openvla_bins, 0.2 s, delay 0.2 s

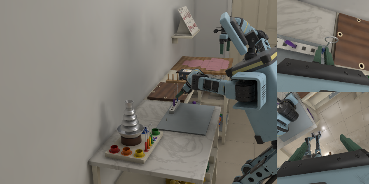R 609 -290 2167, 4 94 33, 58 -29 76, 110. L 289 31 2269, -61 65 46, 32 -33 89, 11. Base. Camera 1676, -4 -94 -34

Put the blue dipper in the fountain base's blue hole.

128 128 128 128 128 128 255 127 113 113 128 128 128 17 128 128 128
